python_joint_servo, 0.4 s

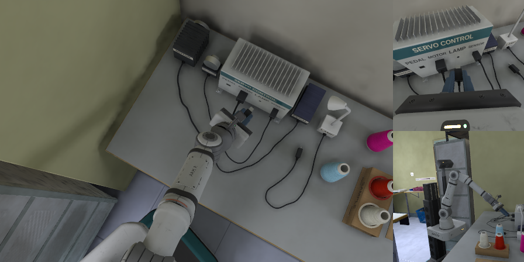R joints -24 16 117 -99 15 -70, 639 194 88, 78 6 -63, 9 -100 2, 18. Torso joints 290. Base. Camera 343 83 1120, 14 17 -98, 74 -67 0
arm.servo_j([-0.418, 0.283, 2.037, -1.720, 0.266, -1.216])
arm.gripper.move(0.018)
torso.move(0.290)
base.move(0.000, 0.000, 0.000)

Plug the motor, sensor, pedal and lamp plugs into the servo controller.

arm.servo_j([-0.411, 0.269, 2.029, -1.651, 0.230, -1.311])
arm.gripper.move(0.000)
